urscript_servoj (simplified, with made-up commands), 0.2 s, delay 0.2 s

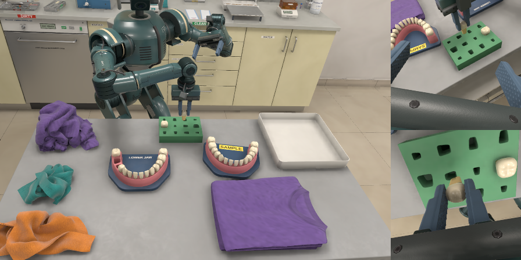R joints 93 40 -83 102 -86 98 106, 456 -160 119, 0 0 -100, -70 -72 0, 23. L joints 53 45 -21 136 -92 73 -17, 372 73 275, 36 -82 -44, -90 -18 -39, 110. Torso joints 316. Base. Camera 1112 -986 870, -45 64 -62, 77 63 8
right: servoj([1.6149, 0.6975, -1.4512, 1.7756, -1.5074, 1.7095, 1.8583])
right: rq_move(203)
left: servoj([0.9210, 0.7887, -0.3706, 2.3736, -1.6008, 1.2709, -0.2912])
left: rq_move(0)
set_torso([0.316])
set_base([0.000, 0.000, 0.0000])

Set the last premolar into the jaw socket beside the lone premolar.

right: servoj([1.6438, 0.9227, -1.3959, 1.7891, -1.4773, 1.7878, 1.5406])
right: rq_move(255)
left: servoj([0.9013, 0.7933, -0.3699, 2.3798, -1.6084, 1.2622, -0.2994])
set_torso([0.321])
set_base([0.000, 0.000, 0.0003])
